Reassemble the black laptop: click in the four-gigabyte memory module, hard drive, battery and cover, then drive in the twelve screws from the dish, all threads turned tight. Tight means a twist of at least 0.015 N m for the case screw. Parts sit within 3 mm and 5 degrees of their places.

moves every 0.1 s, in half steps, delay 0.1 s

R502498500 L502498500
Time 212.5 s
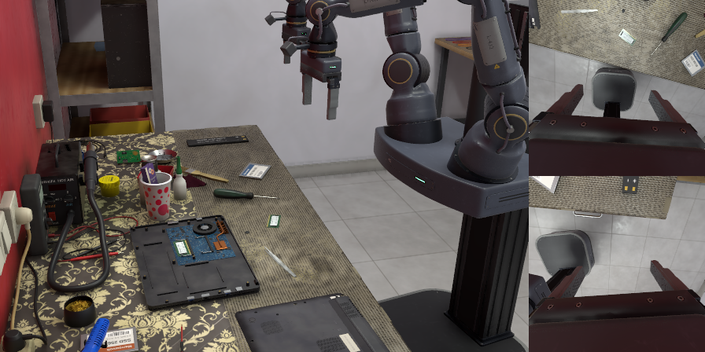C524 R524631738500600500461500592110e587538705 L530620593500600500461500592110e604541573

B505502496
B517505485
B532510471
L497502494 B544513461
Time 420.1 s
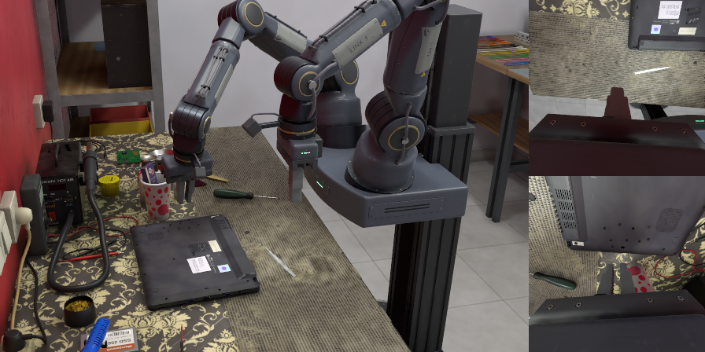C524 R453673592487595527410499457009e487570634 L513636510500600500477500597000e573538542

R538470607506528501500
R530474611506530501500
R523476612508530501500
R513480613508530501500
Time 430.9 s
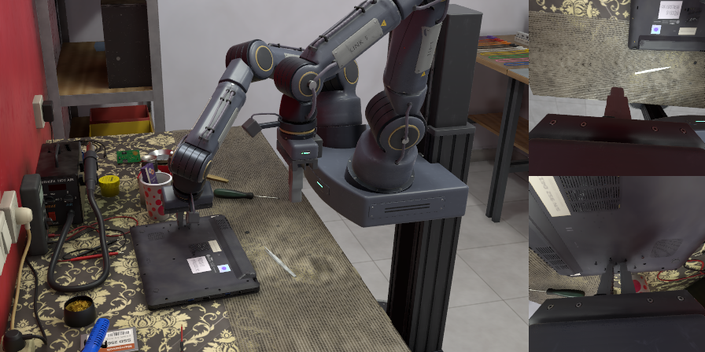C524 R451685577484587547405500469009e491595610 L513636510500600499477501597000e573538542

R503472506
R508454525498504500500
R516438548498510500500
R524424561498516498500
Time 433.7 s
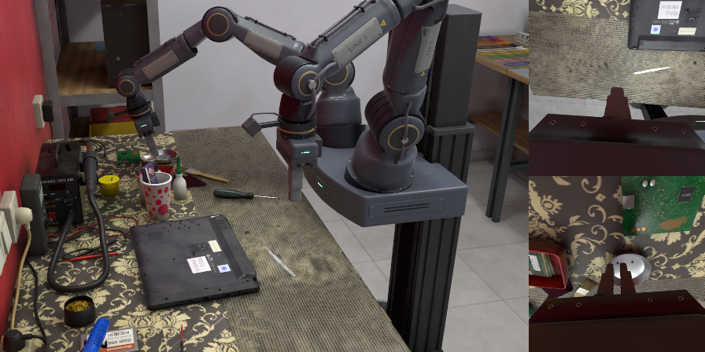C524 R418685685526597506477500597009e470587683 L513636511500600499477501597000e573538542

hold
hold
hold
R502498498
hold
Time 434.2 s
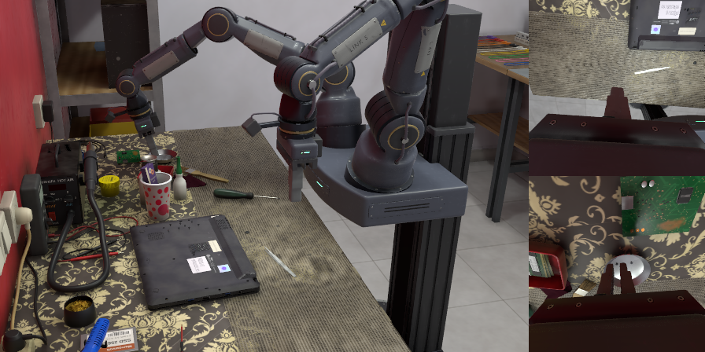C524 R418685685525597506477500597009e470586682 L513636511500600499477501597000e573538542

hold
R502498500
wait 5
R503498516
R505498532
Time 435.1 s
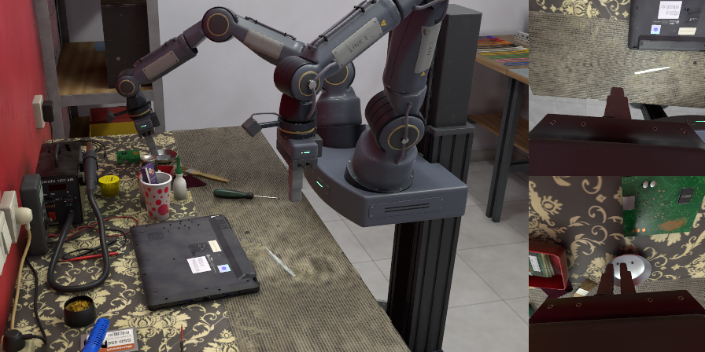C524 R418685686525597506477500597009e470586683 L513636511500600499477501597000e573538542

R506498537
R507500531
R505504517
R501508506
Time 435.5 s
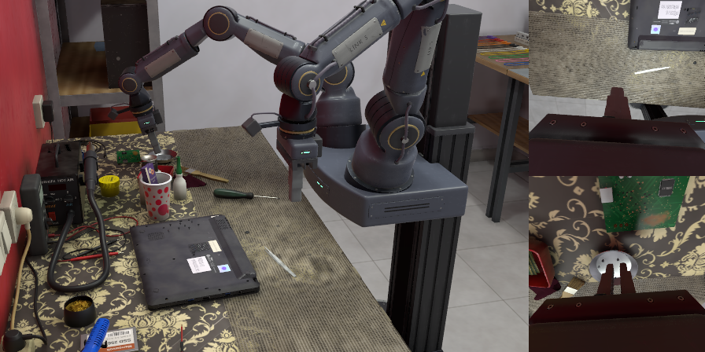C524 R419685692525597506477500597009e470586686 L513636511500600499477501597000e573538542

R500510500
R502510500
R502508500
R502506502
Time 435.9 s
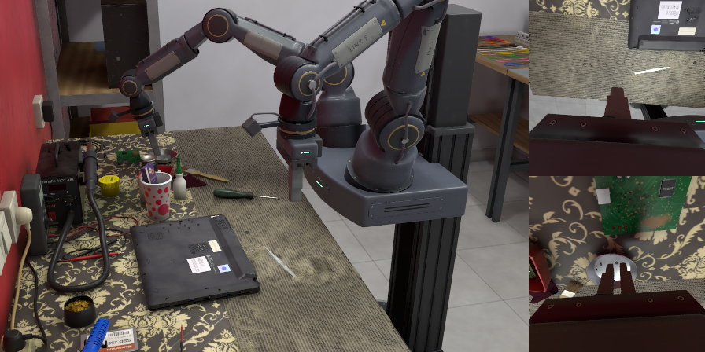C524 R419687692525597506477500597009e470588686 L513636511500600499477501597000e573538542

hold
R502500500
hold
hold
R502498500500500500490
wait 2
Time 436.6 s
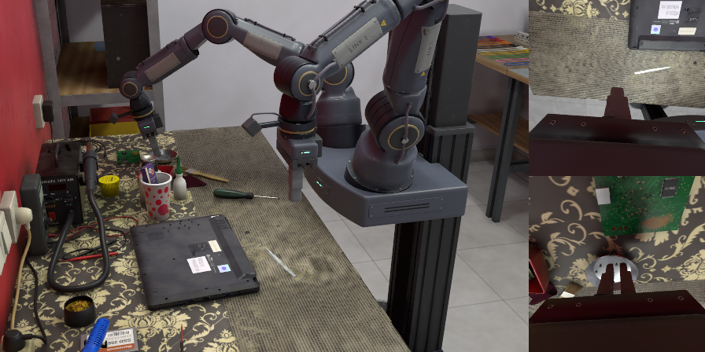C524 R419688692525597506477500597009e470588686 L513636511500600499477501597000e573538542

hold
hold
hold
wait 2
R502486502
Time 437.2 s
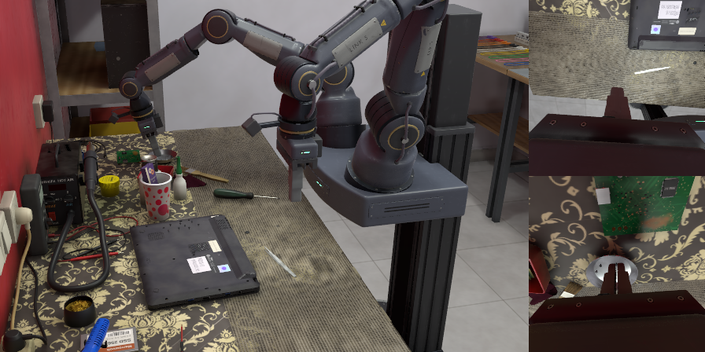C524 R419688692525597506477500597003e470588686 L513636511500600499477501597000e573538542

R504472497
R514456475
R528442451
R540436433
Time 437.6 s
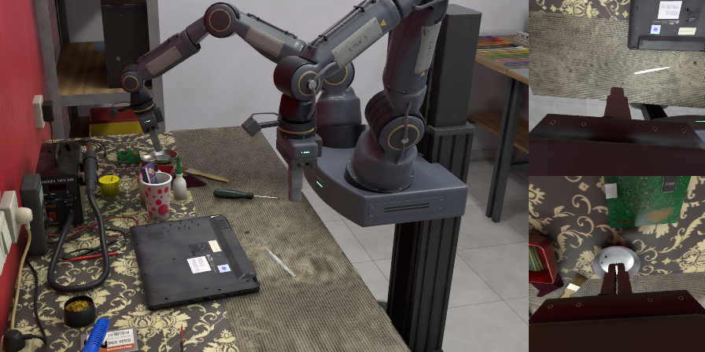C524 R421681688525597506477500597003e471584685 L513636511500600499477501597000e573538542

R548438423500500500500
R549444417
R547450415
R546456409
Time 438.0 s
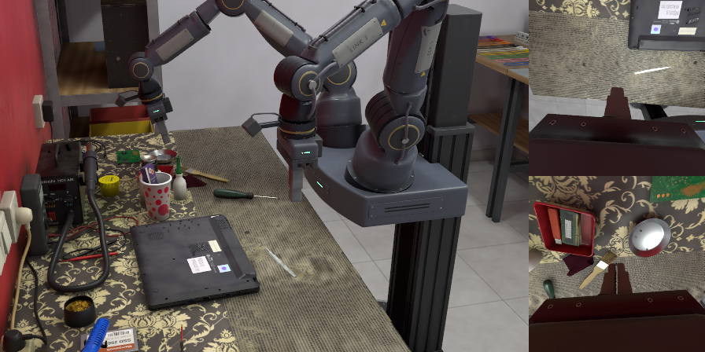C524 R431667669525597506477500597003e480566678 L513636511500600499477501597000e573538542

R547458405
R545464405
R543468404
R543476402
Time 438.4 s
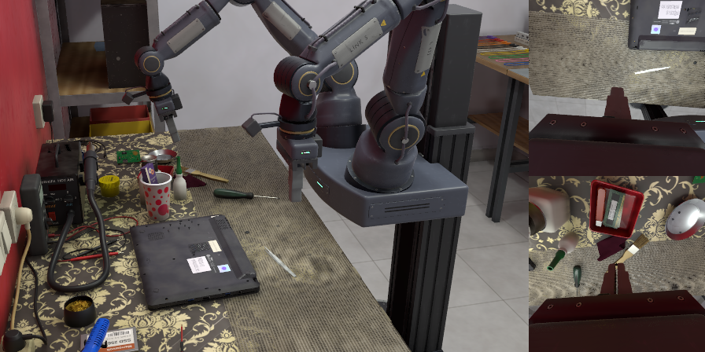C524 R440660651525597506477500597003e485560672 L513636511500600499477501597000e573538542

R542480396
R540486396
R536492397
R533498395
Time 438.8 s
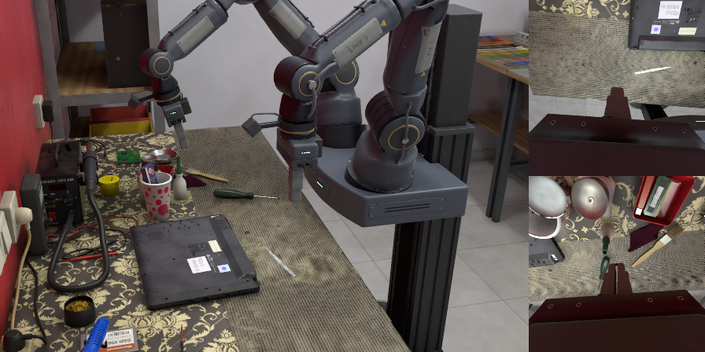C524 R449657626525597506477500597003e488557659 L513636511500600499477501597000e573538542

R531504395
R530510398
R529516394
R525520396
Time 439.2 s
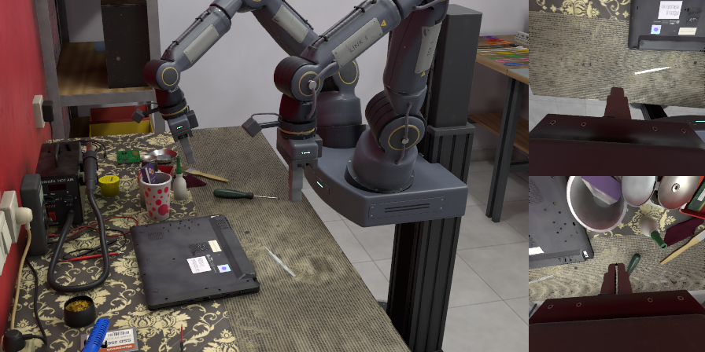C524 R455659602525597506477500597003e488561646 L513636510500600499477501597000e573538542

R523526397
R518532400
R516540402
R512554413
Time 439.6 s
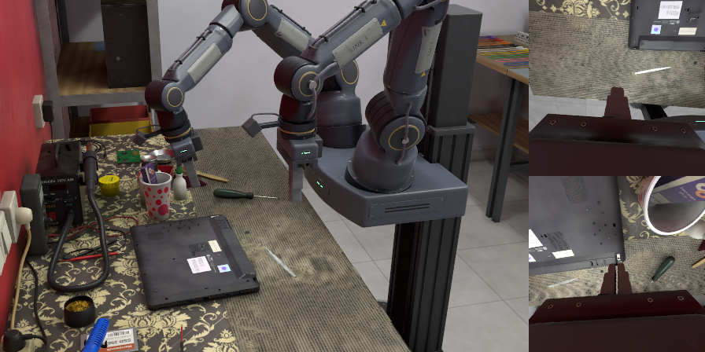C524 R459666580525597507477500597003e487572630 L513636510500600499477501597000e573538542

R508568426
R503572459
R502568488
R498548502
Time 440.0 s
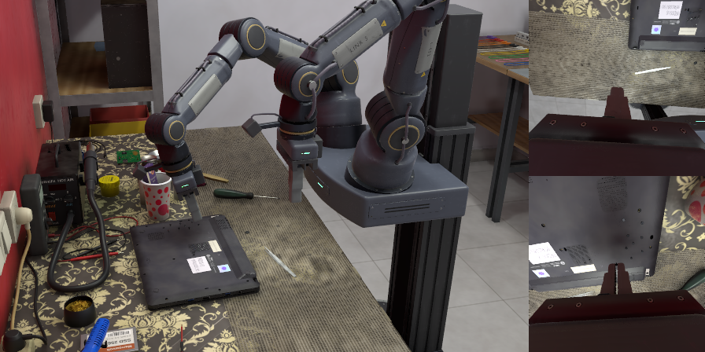C524 R460681569525597506477500597003e486585620 L513636510500600499477501597000e573538542

R498526502
R500512502
R500506502
R501504504
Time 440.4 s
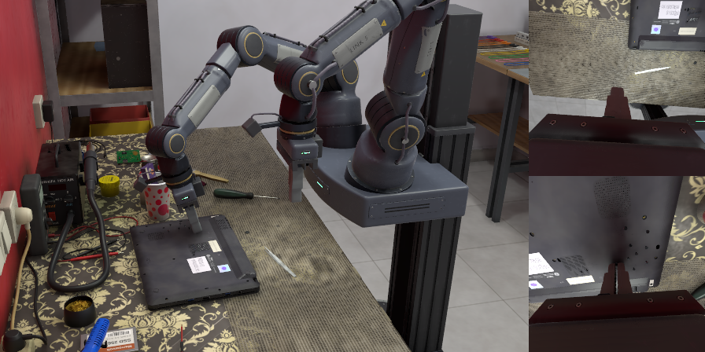C524 R460685569525597506477500597003e485588620 L513636510500600499477501597000e573538542

hold
hold
R502500502500500500510
R502500502500500500507
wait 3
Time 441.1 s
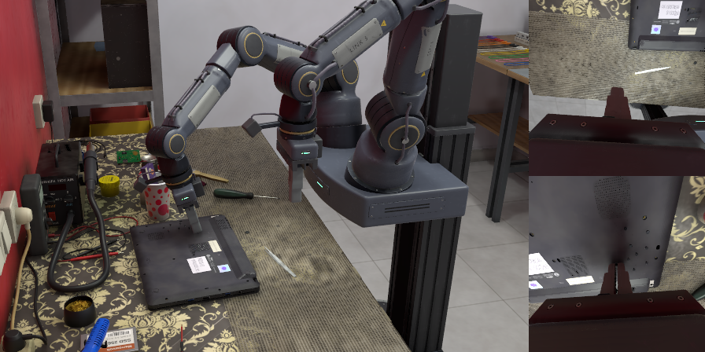C524 R460685569525597506477500597007e485588620 L513636510500600499477501597000e573538542

hold
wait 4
R501498504
hold
hold
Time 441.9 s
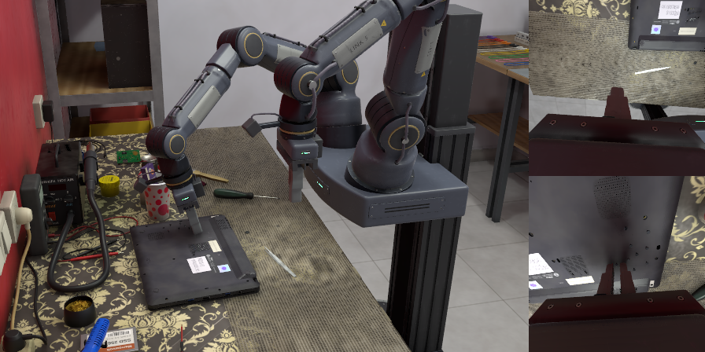C524 R460685569525597506477500597009e485588620 L513636510500600500477501597000e573538542

hold
R500486502
R505472505500502500500
R519454519500510500500
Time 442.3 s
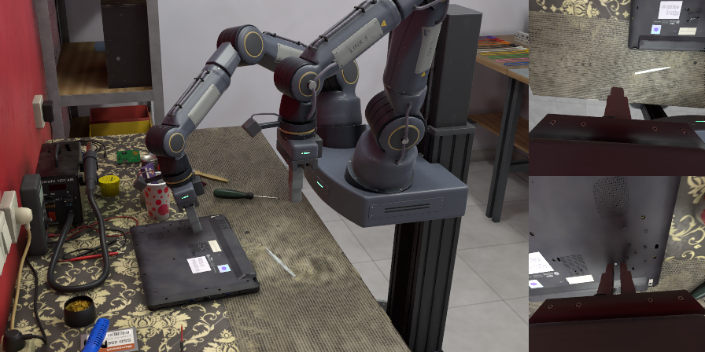C524 R460683570525597506477500597009e486586620 L513636510500600500477501597000e573538542

R536442537500520500500
R547432551500530500500
R549434563500538500500
R533450578500552500500
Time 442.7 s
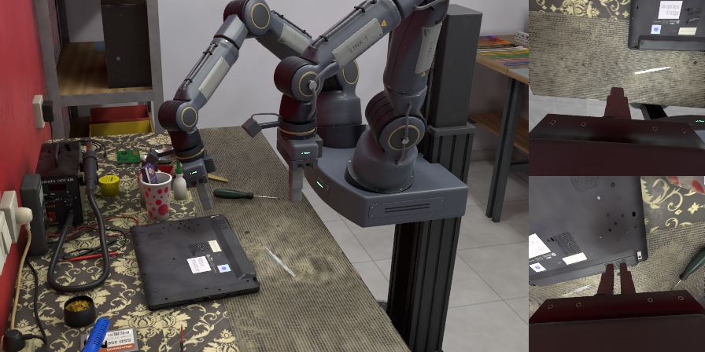C524 R469670579525597500498500600009e491567631 L513636510500600500477500597000e573538542

R511472589500564500500
R491488593500570498500
R481496592500572498500
R475502593500572500500
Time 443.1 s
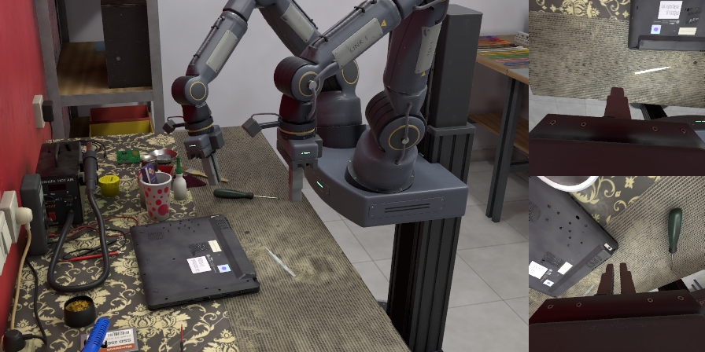C524 R468666598523597487547501588009e495555647 L513636510500600500477500597000e573538542

R473506592502572500500
R468508590502572500500
R466510591500572500500
R463512593500572500500
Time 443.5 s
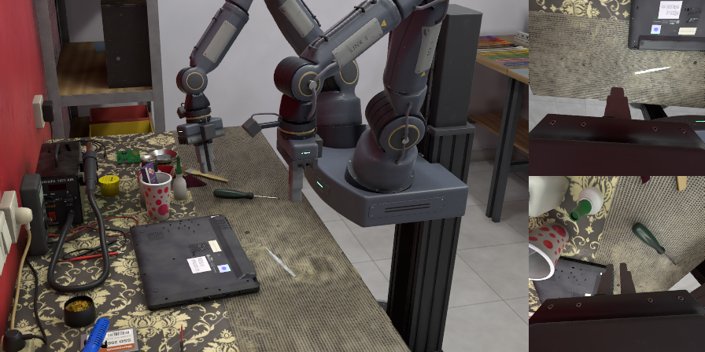C524 R461668618513597478586500551009e496551658 L513636510500600500477500597000e573538542

R462512591500572500500
R460514592500572500500
R462514591500570500500
R460514592500570500500
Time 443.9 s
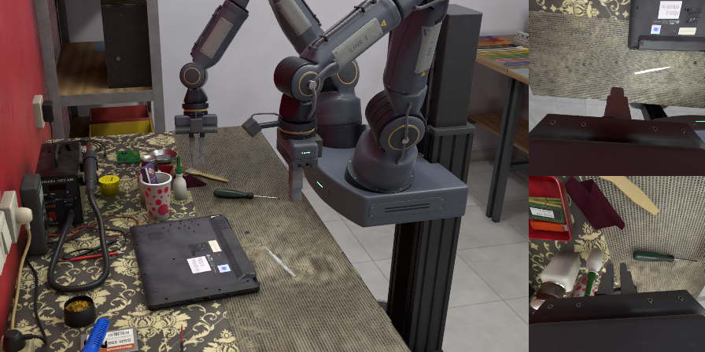C524 R453671638500597474600500499009e496550666 L513636511500600499477501597000e573538542

R460516592500572500500
R460518590500570502500
R458518592500570502500
R457518594502572500500
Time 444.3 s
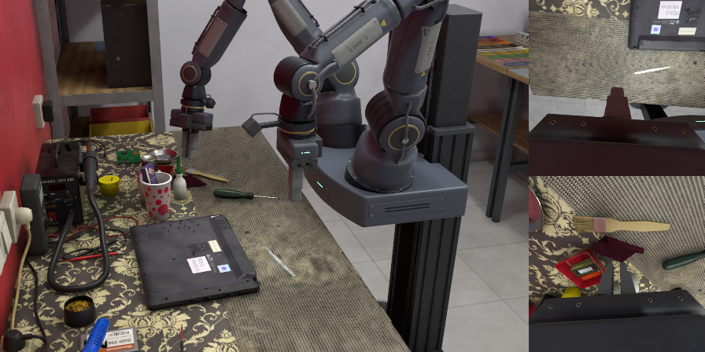C524 R444675658486596478585500447009e493552671 L513636511500600499477501597000e573538542

R457520592500570500500
R457524592500568500500
R457528592500562500500
R465530581500544502500
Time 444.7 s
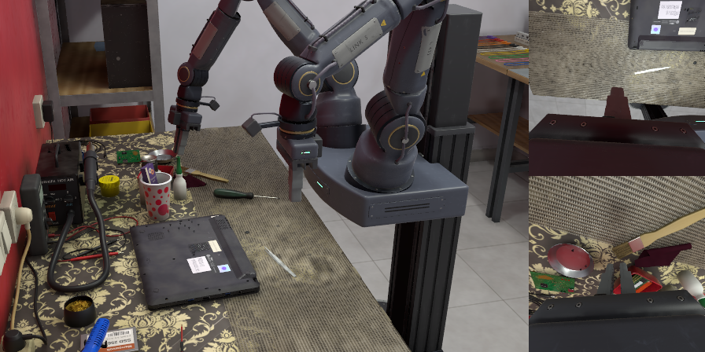C524 R434680678478597487549499413009e487558673 L513636511500600499477501597000e573538542

R478530562502522502500
R492518536
R500504512500500500500
R502498500
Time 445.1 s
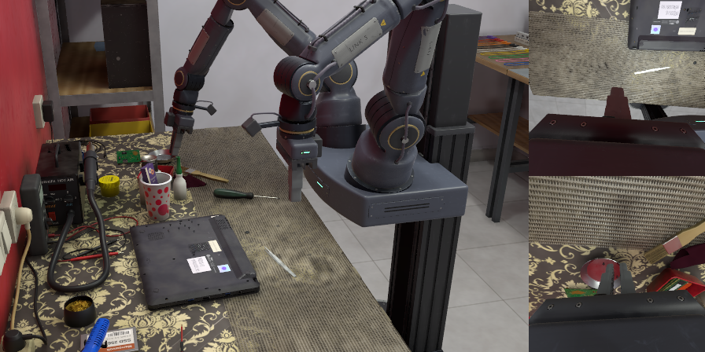C524 R431685687476597490540500408009e484562676 L513636511500600499477501597000e573538542

hold
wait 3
R502500498
hold
hold
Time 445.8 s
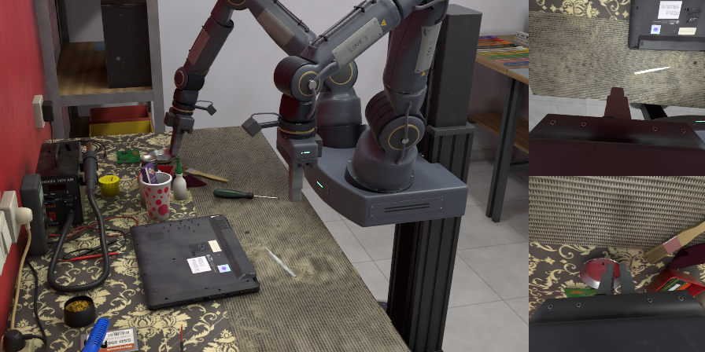C524 R431685686476597490540500408009e484562676 L513636511500600499477501597000e573538542

hold
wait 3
R494498511e498504511
R486498523
R482498525
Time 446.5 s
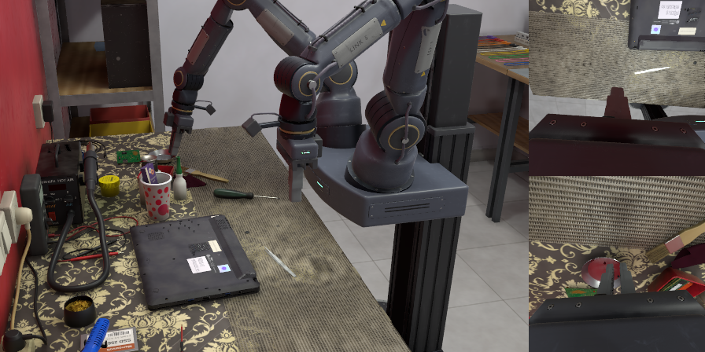C524 R429685688476597490540500408009e483563678 L513636511500600499477501597000e573538542

R485500521
R492504511
R499508504
R500510500
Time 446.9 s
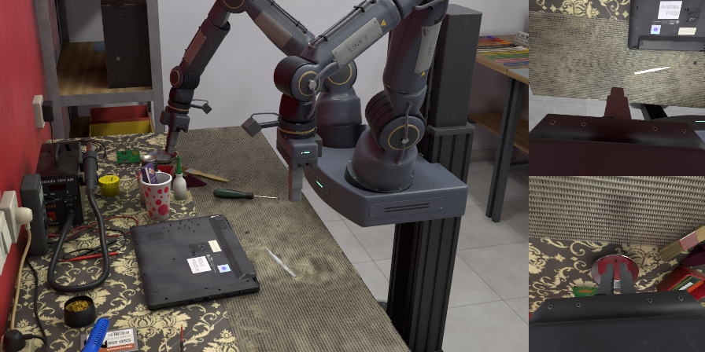C524 R427686691476597490540500408009e482565679 L513636511500600499477501597000e573538542

R500510500
R502508500
R502506502
hold
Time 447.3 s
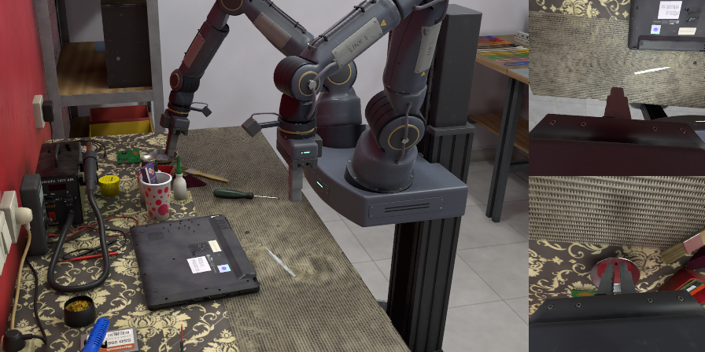C524 R427688691476597490540500408009e481566679 L513636511500600499477501597000e573538542

hold
hold
R502498500500500500490
hold
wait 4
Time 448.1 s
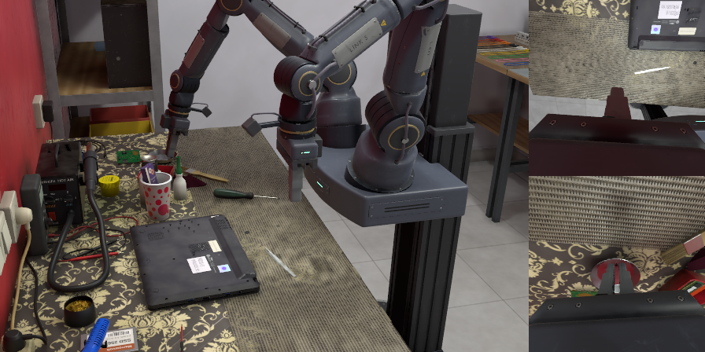C524 R427688691476597490540500408003e481566679 L513636511500600499477501597000e573538542

hold
hold
R500488500
R501474496500498500500
R510466474500484500500
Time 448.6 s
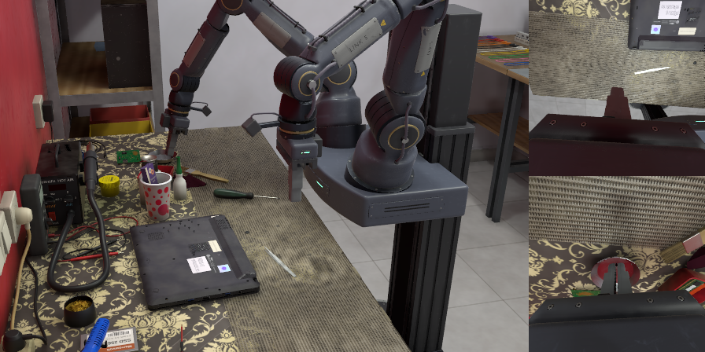C524 R427685691476597489541500409003e482565678 L513636511500600499477501597000e573538542

R518464452500466500500
R522468438500446500500
R526478435500434500500
R530480434500428500500
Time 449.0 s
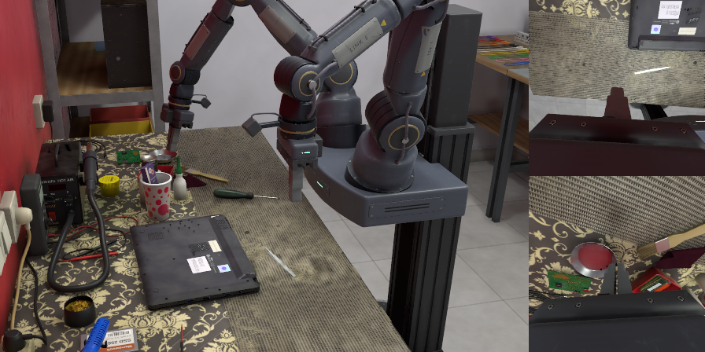C524 R431679679481597482570500429003e486559677 L513636511500600499477501597000e573538542

R532480436500428500500
R534478436500428500500
R532478438498428500500
R534478438498428498500
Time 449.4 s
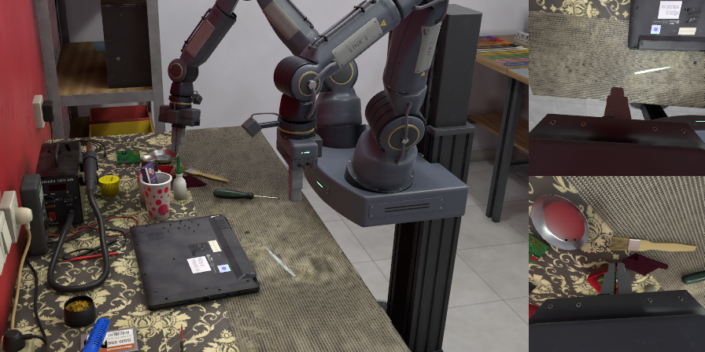C524 R438675665493597475597501476003e489556677 L513636511500600499477501597000e573538542

R535476440500428498500
R533476440500430500500
R533476440500428500500
R533478440500428500500
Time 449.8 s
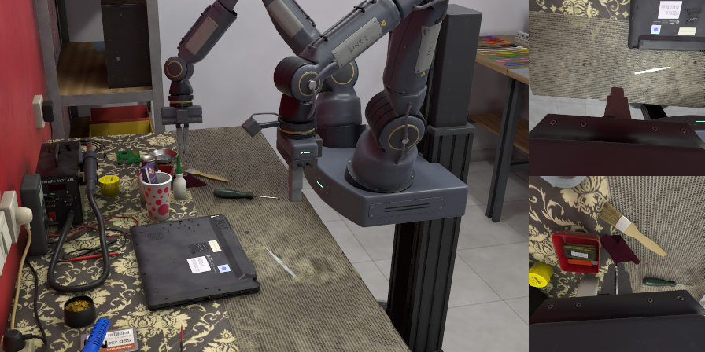C524 R445670651508597475596500530003e491554674 L513636511500600499477501597000e573538542

R533478442500428500500
R533480442500430500500
R531480442500430500500
R529482442500428500500
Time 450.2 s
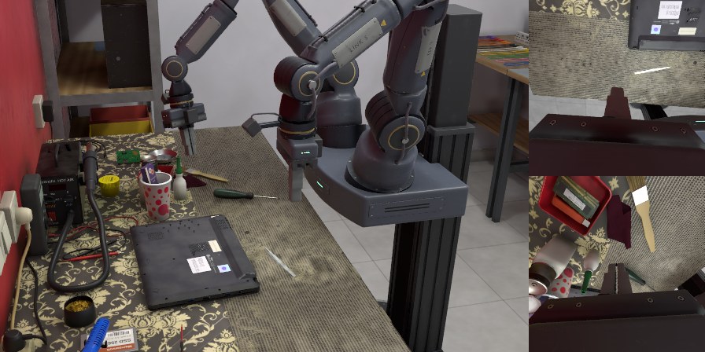C524 R451666638519597483566500575003e492553669 L513636511500600499477501597000e573538542

R527484445500430498500
R525486443500430498500
R523486441500428500500
R519490444500430500500
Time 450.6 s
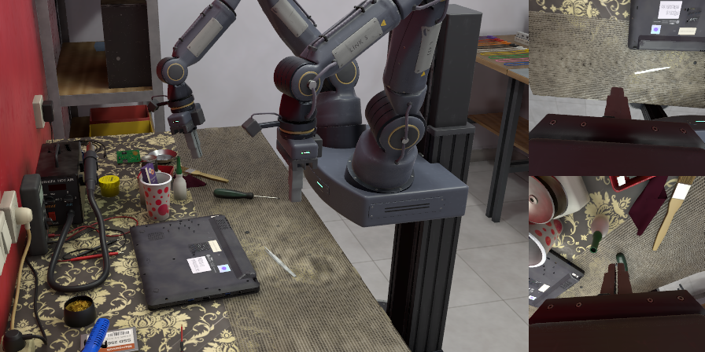C524 R456663626525597496518500598003e491555662 L513636511500600499477501597000e573538542

R517494444500430500500
R515498443498430500500
R511500441498430500500
R507504442500430500500
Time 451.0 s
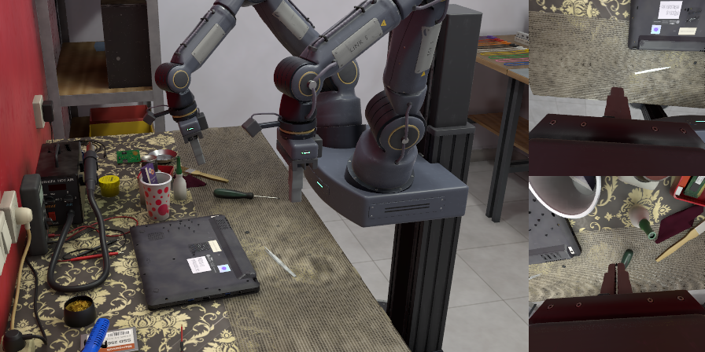C524 R459662613524597509465500594003e489558652 L513636511500600499477501597000e573538542

R504508440500428500500
R500514439500428502500
R496518438498430502500
R492522439498430500500
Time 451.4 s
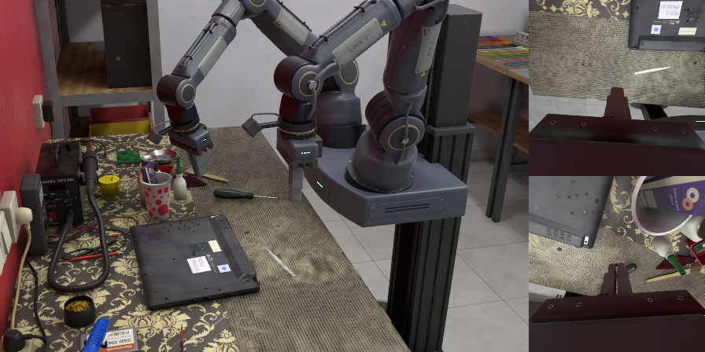C524 R459665599516597520422500562003e487565641 L513636510500600499477501597000e573538542

R486528438500428500500
R481536434500426500500
R476542431500428500500
R469550432498430502500
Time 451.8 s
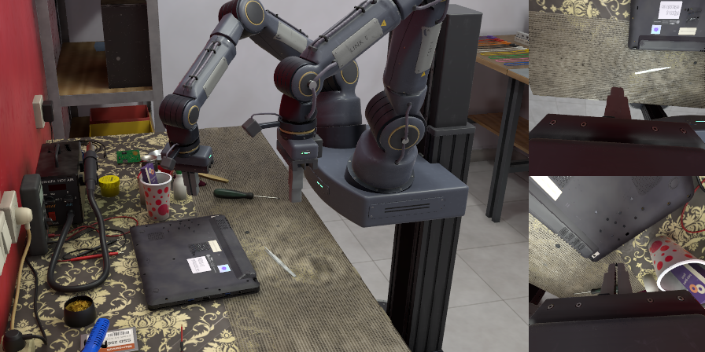C524 R455673585504596526401500513003e485576628 L513636510500600499477501597000e573538542

R468556428498436502500
R478546429498452500500
R492530439498474500500
R500518464
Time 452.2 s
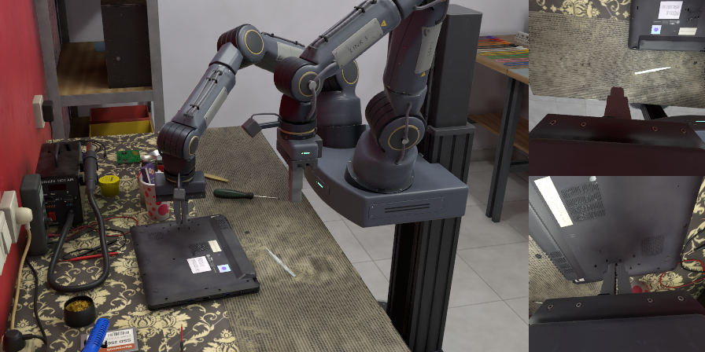C524 R450682570494597525403500478003e486591617 L513636510500600499477501597000e573538542

R502516489
R500512502
R501508504500500500500
R500504502
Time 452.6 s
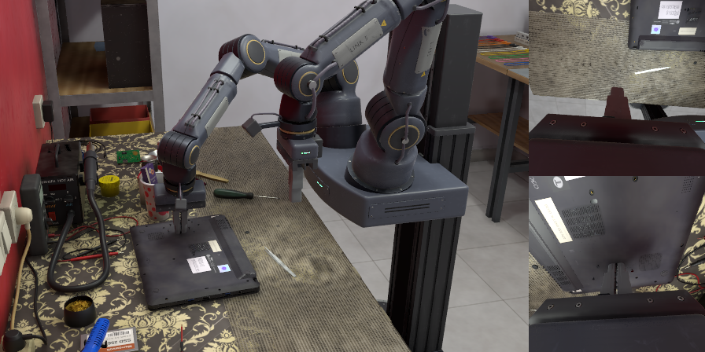C524 R450685568494597525403500477003e486593616 L513636511500600499477501597000e573538542

hold
hold
R503502504500500500510
R502500502500500500507
hold
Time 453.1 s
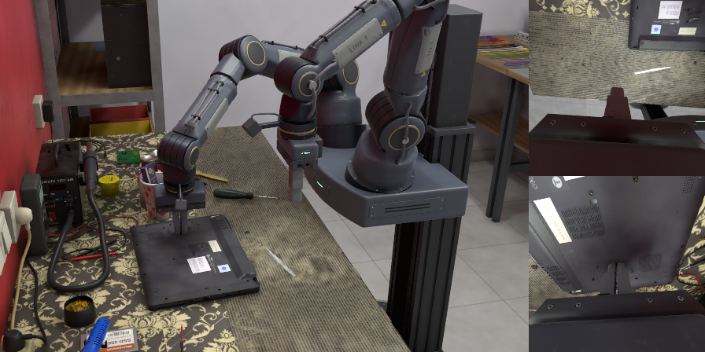C524 R450685568494597525403500477005e486594615 L513636510500600500477501597000e573538542

hold
hold
hold
hold
